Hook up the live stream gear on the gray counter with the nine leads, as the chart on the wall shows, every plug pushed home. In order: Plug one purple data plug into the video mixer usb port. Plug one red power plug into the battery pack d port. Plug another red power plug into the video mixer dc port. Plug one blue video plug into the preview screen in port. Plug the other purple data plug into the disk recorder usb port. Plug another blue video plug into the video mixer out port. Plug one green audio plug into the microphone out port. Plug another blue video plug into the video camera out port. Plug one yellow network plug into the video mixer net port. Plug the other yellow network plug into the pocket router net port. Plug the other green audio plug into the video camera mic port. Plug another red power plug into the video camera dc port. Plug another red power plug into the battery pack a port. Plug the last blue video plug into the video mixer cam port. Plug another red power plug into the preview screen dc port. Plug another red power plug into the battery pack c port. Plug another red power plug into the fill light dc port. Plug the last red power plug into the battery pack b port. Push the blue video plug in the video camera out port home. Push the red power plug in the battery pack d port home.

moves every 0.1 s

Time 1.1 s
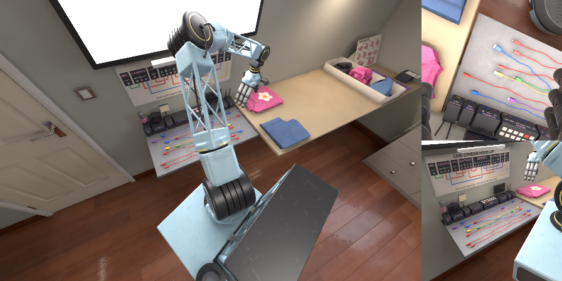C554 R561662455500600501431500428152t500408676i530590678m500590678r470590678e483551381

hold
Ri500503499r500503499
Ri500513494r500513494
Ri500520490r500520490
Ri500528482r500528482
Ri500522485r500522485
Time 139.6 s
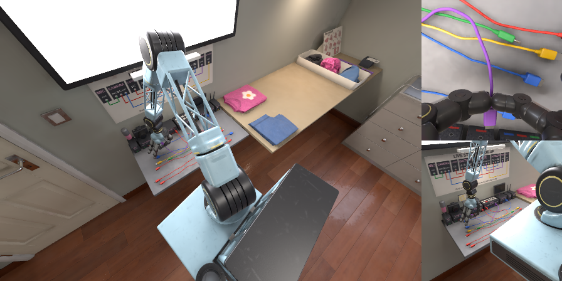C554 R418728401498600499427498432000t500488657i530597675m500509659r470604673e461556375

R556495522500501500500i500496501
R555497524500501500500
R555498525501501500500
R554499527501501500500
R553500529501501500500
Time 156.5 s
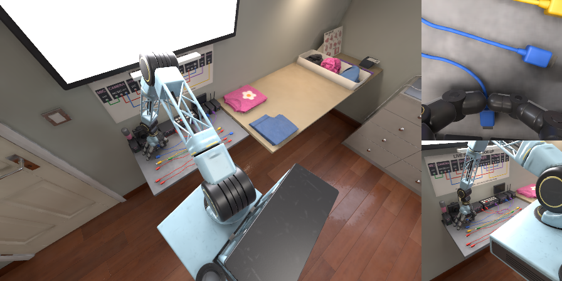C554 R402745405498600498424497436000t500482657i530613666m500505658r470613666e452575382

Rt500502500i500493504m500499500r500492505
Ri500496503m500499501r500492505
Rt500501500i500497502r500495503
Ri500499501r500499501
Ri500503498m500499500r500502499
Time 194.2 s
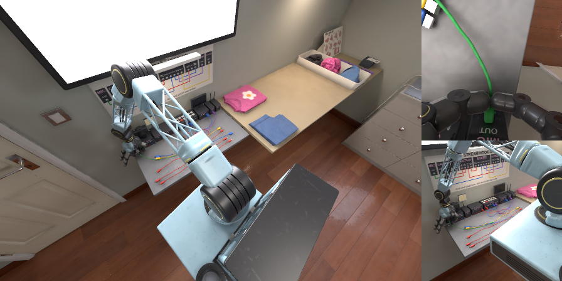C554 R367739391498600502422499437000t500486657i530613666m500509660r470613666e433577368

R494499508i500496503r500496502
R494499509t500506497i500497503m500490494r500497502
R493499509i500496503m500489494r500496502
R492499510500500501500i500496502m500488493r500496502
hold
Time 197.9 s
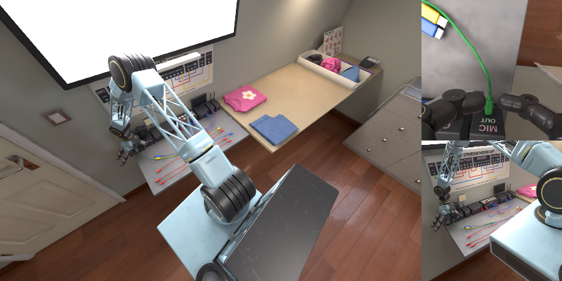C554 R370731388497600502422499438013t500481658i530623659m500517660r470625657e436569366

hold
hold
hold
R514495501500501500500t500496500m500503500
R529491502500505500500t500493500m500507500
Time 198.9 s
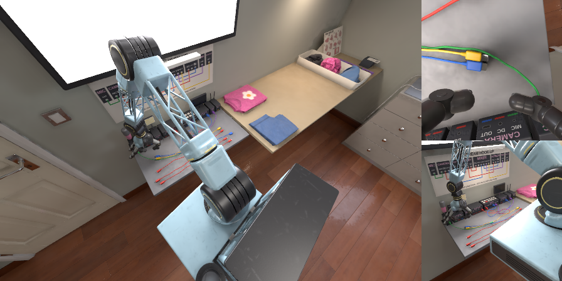C554 R395725390497600502402498478042t500466659i530623659m500532660r470625657e444556363

R542493503499534499500
R541495503499534499500t500499499
R540497503500535499500
R541498503499535499500
R541499503499534500500
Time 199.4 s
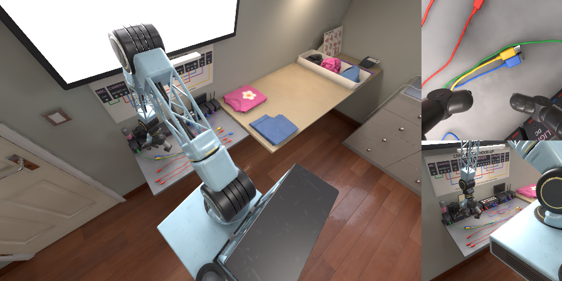C554 R415723391499600501407498538044t500465658i530623659m500532660r470625657e449548360

R542500503499532500500
R542502502500529499500
R539502502500525499500
R538503502500520500500
R535504503500512500500
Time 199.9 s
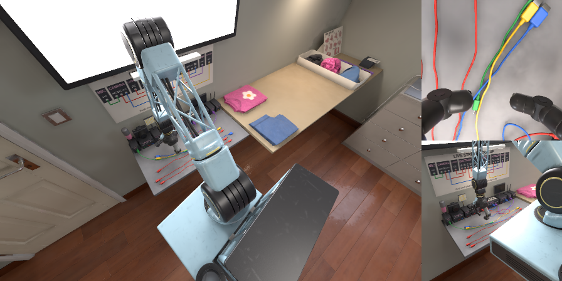C554 R435724392499600501433498574044t500465658i530623659m500533660r470625657e456545363

R530504502
R517502501
hold
R500500500
hold
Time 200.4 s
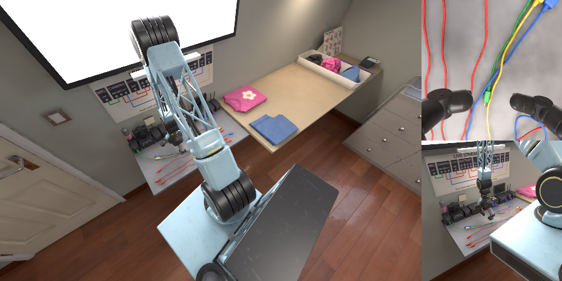C554 R441725393499600501434498575044t500465658i530623659m500533660r470625657e460545365

hold
R492499498500495500500t500502500i500502498m500498499
R484497496500488500500t500504499i500501499m500495498r500497502
R481497495500479500500t500502500i500502498m500499500r500499500
R484498496499472500500i500504496m500500501r500501499
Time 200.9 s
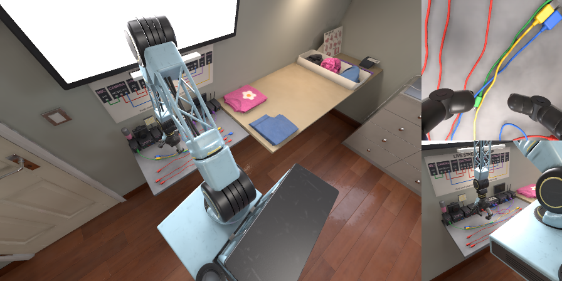C554 R436724392499600501420498560039t500467657i530621660m500530659r470622658e458545364

R487499496499468500500m500501501
R488499497500466501500
R487498496500465501500
R488499497500464501500
R488499498499465500500
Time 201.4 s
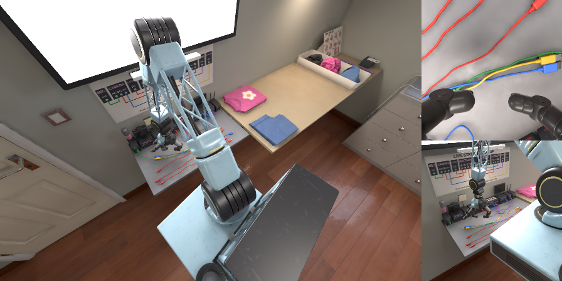C554 R429724390498600500400498503040t500467658i530622660m500531660r470625656e460546366

R489500497499465500500
R489499497500465500500
R489500497500465501500
R489500497500465501500
R489500497499465501500
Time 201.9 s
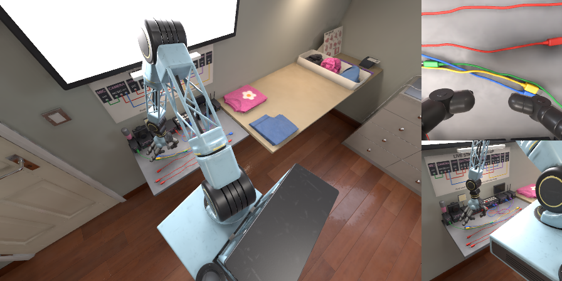C554 R424724388499600499417498444040t500467658i530622660m500531660r470625656e464548370

R489500497499465501500
R489501497500465500500
R488501497500465500500
R487501497500465500500
R488501497500466501500
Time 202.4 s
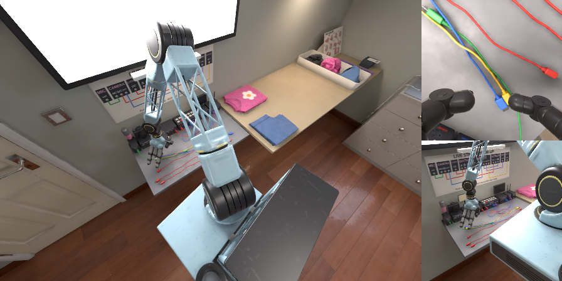C554 R418724387500600498465499406040t500467658i530622660m500531660r470625656e468551376

R488502496499467501500
R488501496500470500500
R487502497500474500500
R485502497500481501500
R485503497500488501500
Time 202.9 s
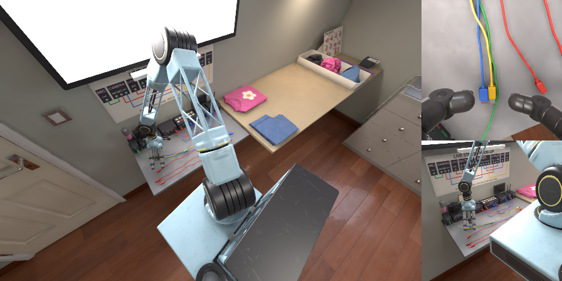C554 R411725385500600498510498401040t500467658i530622660m500531660r470625656e470556380

R490502497500494500500
hold
hold
hold
hold
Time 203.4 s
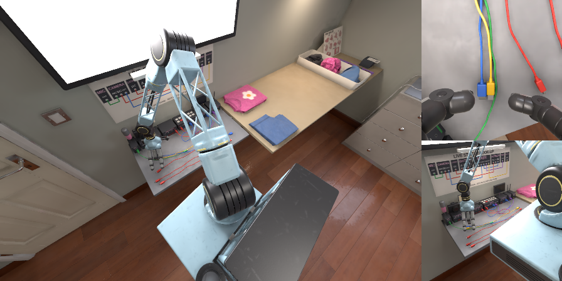C554 R409726384501600498513498401040t500467658i530622660m500531660r470625656e468558380

R503510500498500500500t500504500i500503497m500496500
R507520499496499500500t500507500m500493500
R508528499494498500500t500511500m500490500
R505528499493497500500t500511500m500489500
R503526499494498500500m500495500
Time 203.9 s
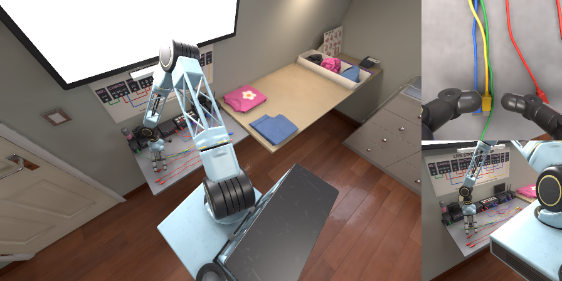C554 R412736384501599490516490402019t500477658i530621660m500520660r470625656e471568388

R502522500496499500500t500502500m500495500
R501512500t500498499i500503497m500496498r500498502
R500504500t500497500i500504496m500499500r500500501
Rt500501500m500499500
Rt500502499i500504496m500498499
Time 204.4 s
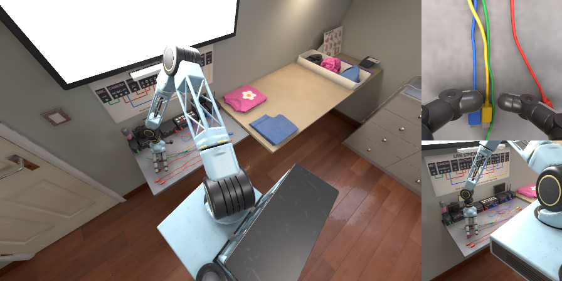C554 R412741384501599488517487402016t500478658i530620661m500517660r470625657e472574391

Rt500506497i500501499m500491496r500496503
R500501499t500503500i500505496m500500501r500501499
R501503499t500503499i500504497m500496499r500500499
R501505500501500499500t500500501i500505496m500505502
R500506500t500500501i500504497m500503501r500505496
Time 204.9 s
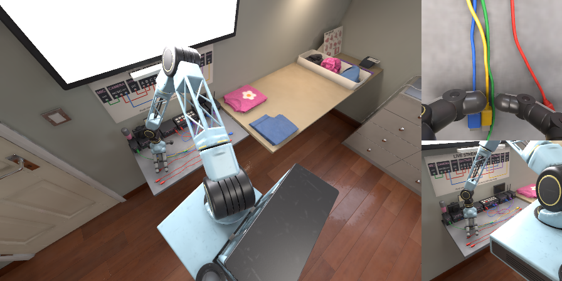C555 R412742384502599488517488402009t500482657i530623658m500514659r470619662e471575391

R499506500r500505496
R500506500
R501506501r500504497
R500506500
R500505500
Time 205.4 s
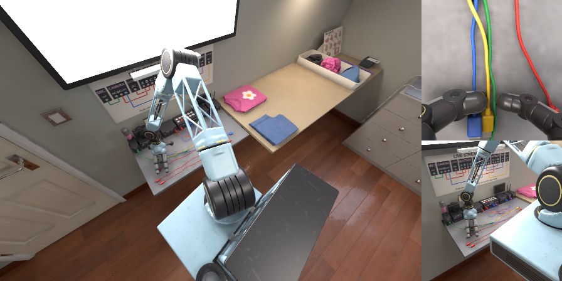C554 R412745384502599489517488402011t500482657i530625657m500516660r470624657e469577391

R500499499
hold
hold
Rt500499501
hold
hold
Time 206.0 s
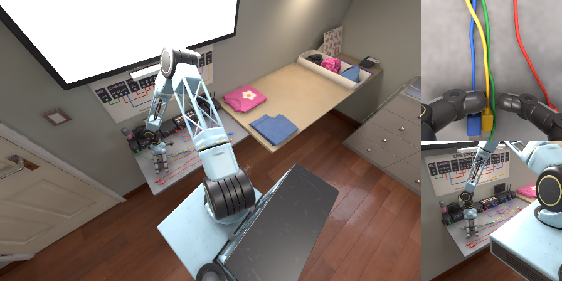C554 R412744384502599489517488402011t500481658i530625657m500516660r470624658e469576391

R501501506
R501501513
R501501517
R500501516
R500501514
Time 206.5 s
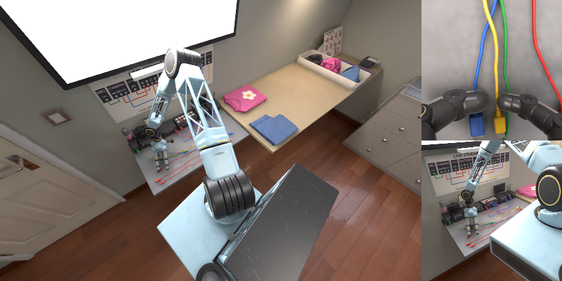C554 R413745390502599489517488402011t500482658i530625657m500516660r470624658e472578393

R501500514t500498501
R501499510
R500495505
R499486500
R500475499
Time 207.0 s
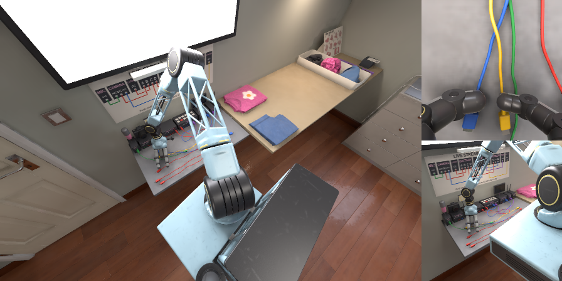C555 R413741393502599489517488402012t500480658i530625657m500516660r470624658e475577394

R500465500t500501500
R500463501
R500474500
hold
hold
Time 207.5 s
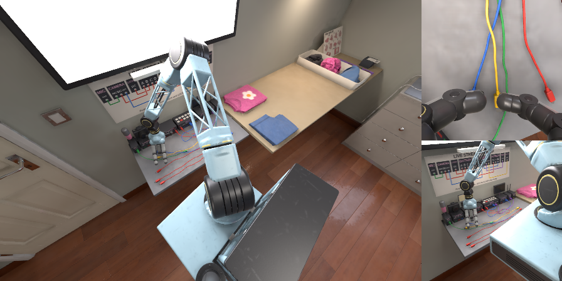C554 R413729393502599489517489402011t500481658i530625657m500516660r470624658e480568391

hold
hold
R499497501500507500500t500497499m500504500
R497495503501516500500t500493499m500507500
R496494503502524500500t500490500m500510500
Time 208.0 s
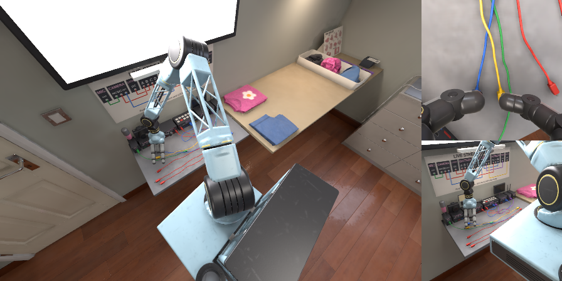C555 R412728394501599489503489401019t500478657i530625657m500520660r470624658e479566390

R496495502503528500500t500491500m500509500
R496496502503531499500
R496496502503532499500
R496496503503532498500
R495496503503532498500
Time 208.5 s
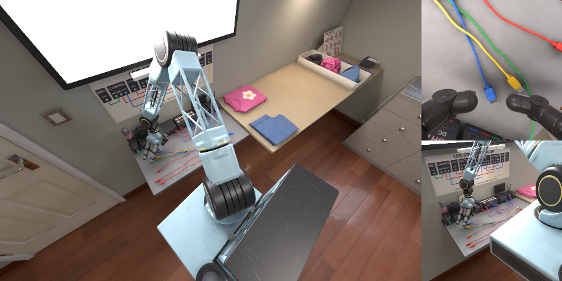C554 R410726395498600495450494414034t500471657i530625657m500528660r470624658e470559382

R495497503503530498500
R495498503502527498500
R495499503502522498500
R495500504501517499500
R497500502501509499500
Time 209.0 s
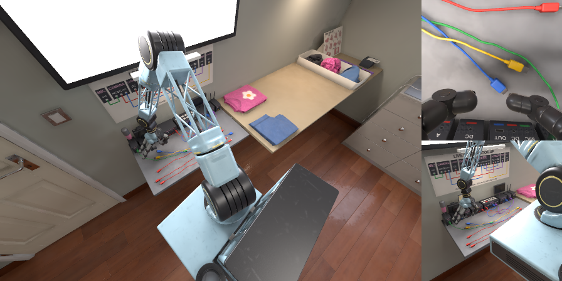C554 R407725397498600498420497441034t500470658i530625657m500528660r470624658e461556375

R499500501
hold
hold
R500504501500491501500t500505500m500497500
R500509502499482501500t500507500m500495500
